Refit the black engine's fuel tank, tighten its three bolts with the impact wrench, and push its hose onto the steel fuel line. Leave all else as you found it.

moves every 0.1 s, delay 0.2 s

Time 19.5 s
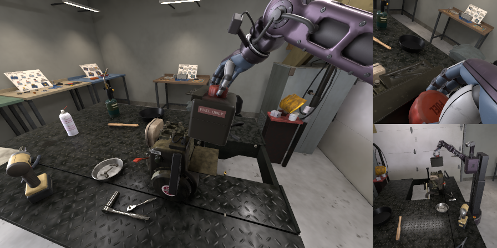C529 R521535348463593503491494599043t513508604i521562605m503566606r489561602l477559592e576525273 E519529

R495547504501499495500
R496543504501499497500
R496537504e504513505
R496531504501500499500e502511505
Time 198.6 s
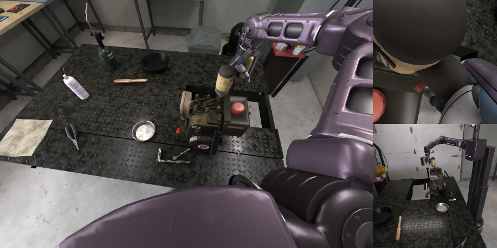C560 R554607357542585467431553549036t513493602i518562602m504522563r492522563l485527569e581537305 E488560

R498500498
R498500497
hold
hold
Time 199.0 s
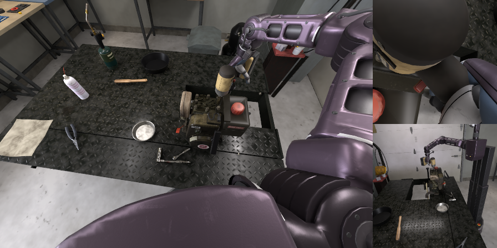C560 R553607358541585467430552549036t513493602i518562602m504522562r492522563l485527569e581538305 E488560

Ri500491502
Ri501488501
Ri500479492
Ri499479491
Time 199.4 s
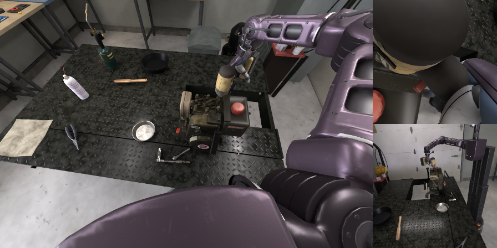C560 R553607357540585467430552549033t513493602i518555604m504522562r492522563l485527569e581538305 E488560

Ri498480489
R498499496i497482488
Ri497483487
Ri497484486
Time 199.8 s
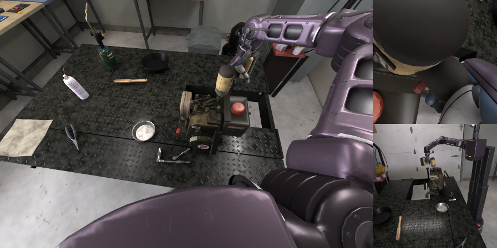C560 R553608357540586467430552550027t513493602i518543598m504521562r492522562l485527569e581538305 E488560

Ri497485486
Ri498486485
hold
hold
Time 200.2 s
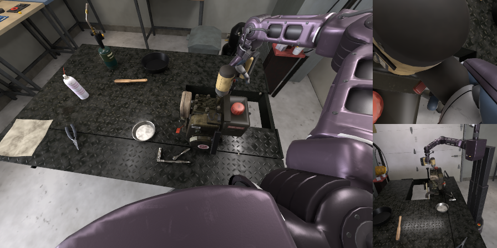C560 R553608358540586467430552550022t513493602i517534587m504521561r492522562l485527569e581538305 E488560

hold
hold
hold
hold
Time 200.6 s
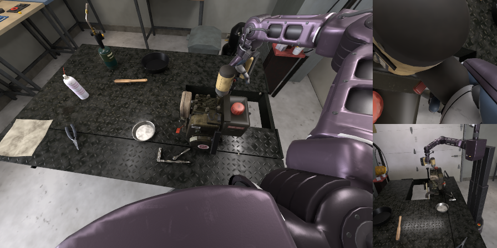C560 R553608358540586467430552550021t514493602i517532585m504521561r492522562l485527569e581538305 E488560

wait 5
Ri501506508
Ri501517512
Ri500518511
Ri497520508
Ri496521505
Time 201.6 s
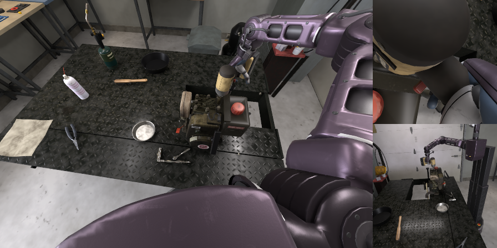C560 R554608357540585467430552550028t514493602i518545595m504522562r492522562l485527569e581538305 E488560

Ri500517504
Ri503504502
Ri504496500
hold
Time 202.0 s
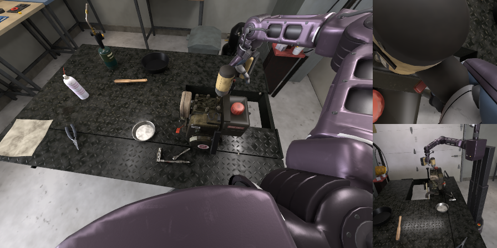C560 R553608358540585467430552549039t513493602i515566602m504522562r492522562l485527569e581538305 E488560

hold
R497491497
R497483496
R497477493i500498500
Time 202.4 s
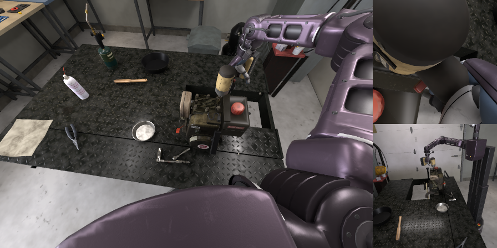C560 R553608358540585467430552549037t514493602i519563602m504522562r492522562l485527569e581538305 E488560

R497477489502500501500
R497483481503500502500
R497490477
R497496478502500502500
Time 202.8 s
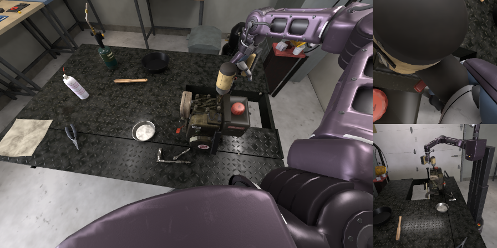C560 R553602355541585467430553549036t513493602i519561602m504522563r492522563l485527569e583535303 E488560

R497498484
R497498491501500501500
hold
R498496498
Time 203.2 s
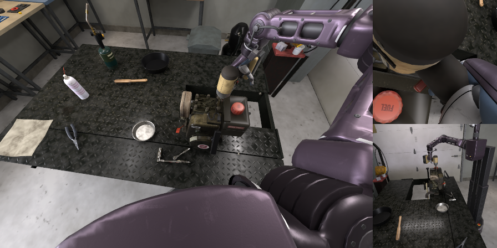C560 R553601349540586469429550550036t513493602i519561602m504522563r492522563l485527569e588535299 E488560

hold
hold
hold
hold
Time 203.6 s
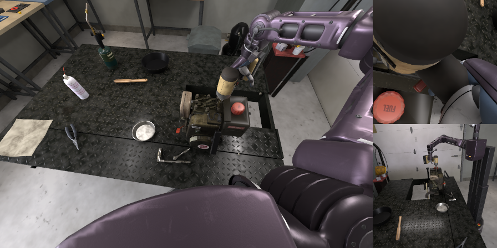C560 R553602348540586469429550550036t513493602i519561602m504522563r492522563l485527569e589535298 E488560

R498496498
R498497498
R498498498
R498498498
R498499498
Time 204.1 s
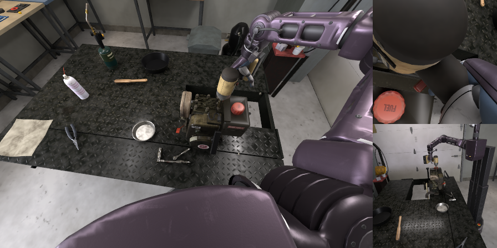C560 R553602348540586469429550550036t513493602i519561602m504522563r492522563l485527569e589535298 E488560

R498500498
R498500498
R498500498
R498500498
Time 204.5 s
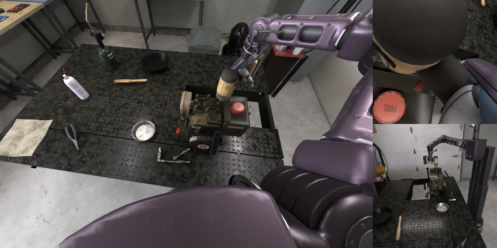C560 R553603348540586469429550550036t513493602i519561602m504522563r492522563l485527569e589536298 E488560

R498501498
R498502498
R498502497
hold
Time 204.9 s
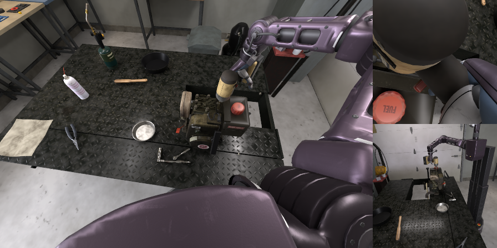C560 R553605348539587469429550550036t513493602i519561602m504522563r492522563l485527569e588536299 E488560

hold
Ri499489501
Ri499480492
Ri499480491
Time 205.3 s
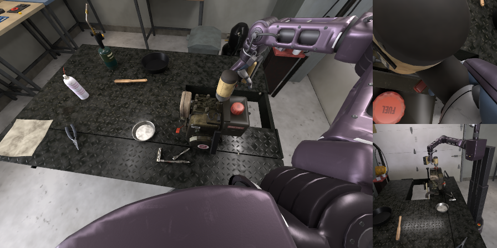C560 R553605349538587469429549550036t513493602i519560602m504522562r492522563l485527569e588537299 E488560

Ri498481489
Ri497483487
Ri497484487
Ri498485486
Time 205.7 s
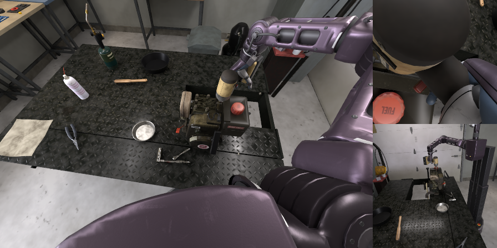C560 R553605349538587469429549551026t513493602i518542595m504521562r492522562l485527569e588537299 E488560

R498500495i499487485
Ri499488485m500502495
hold
hold
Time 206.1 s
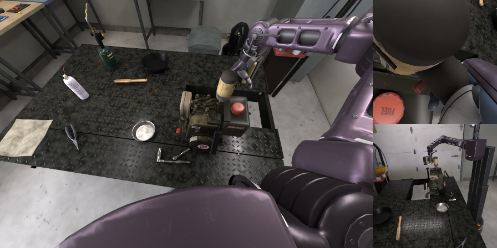C560 R553606348538587469429549551022t513493602i517534586m504521561r492522562l485527569e589537298 E488560

R498500496
R498502496
R498503496
R498504495
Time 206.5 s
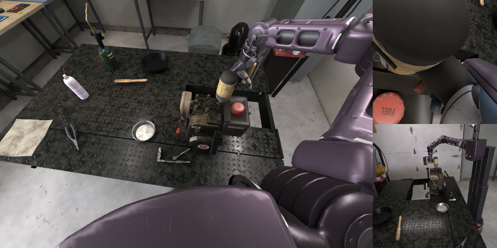C560 R553606348538587469429549551021t514493602i517532582m504521562r492522562l485527569e589537298 E488560

hold
R498503495
hold
hold
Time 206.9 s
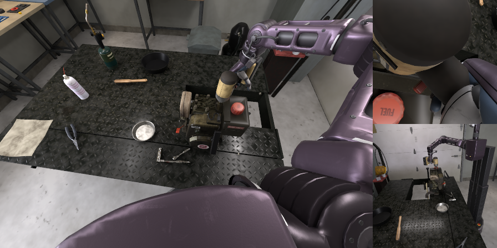C560 R553607349538587470429548551021t514493602i517532582m504521561r492521562l485527569e588538299 E488560

hold
hold
hold
hold
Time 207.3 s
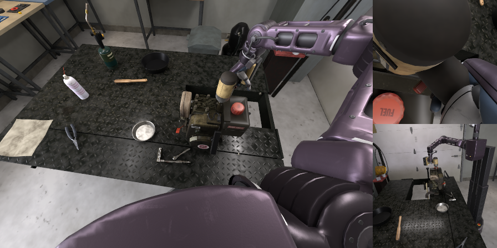C560 R553608349538587469429549551021t514493602i517532582m504521561r492521562l485527569e588538299 E488560

hold
hold
hold
hold
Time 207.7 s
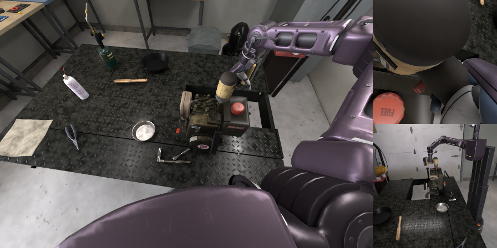C560 R553608349538587469429549551021t514493602i517532582m504521561r492522562l485527569e588538299 E488560

hold
hold
hold
Ri500498501
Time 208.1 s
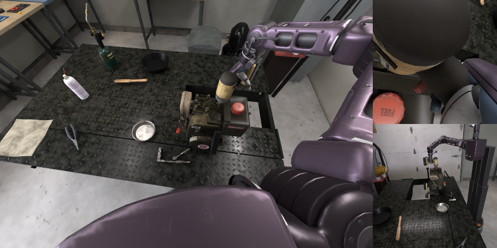C560 R553608349538587469429549551021t514493602i517532582m504521561r492522562l485527569e589538299 E488560

Ri501508510
Ri500516512
Ri499518510
Ri496519508
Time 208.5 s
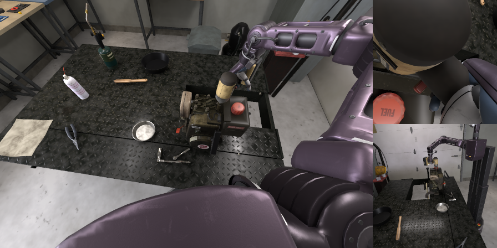C560 R553608348538587469429549551023t514493602i517535587m504522562r492522562l485527569e589538299 E488560

Ri496520506
Ri500512504
Ri503503502
hold
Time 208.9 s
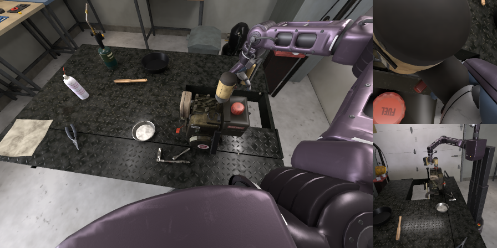C560 R553608349538587469429549550037t513493602i514563601m504522562r492522562l485527569e588538299 E488560

hold
R497492496
R497485496
R497477497
